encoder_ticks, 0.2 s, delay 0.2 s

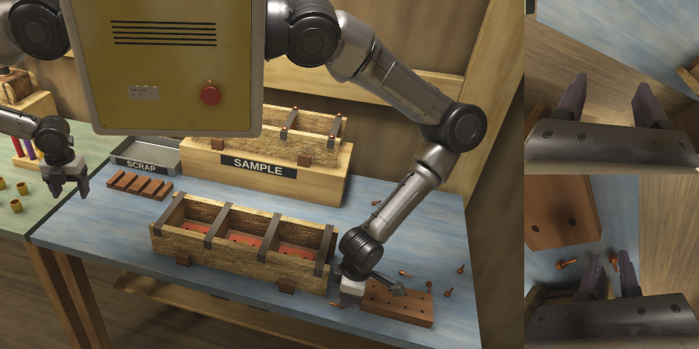R joints 7 63 -121 107 -28 -49 50, -89 -374 47, 0 0 -100, -96 29 0, 21. L joints -3 80 -68 137 22 -60 75, 130 344 190, 0 0 -100, 0 -100 0, 61. Torso joints 631. Base. Camera -714 -141 888, 80 -2 -60, 0 -100 2
2126,2765,675,3262,1733,1492,2619,21,2015,2953,1275,3603,2296,1369,2897,61,631,0,0,2048

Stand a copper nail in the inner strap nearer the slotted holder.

2139,2740,659,3229,1735,1502,2624,21,2015,2953,1275,3602,2296,1369,2896,61,632,0,0,2048
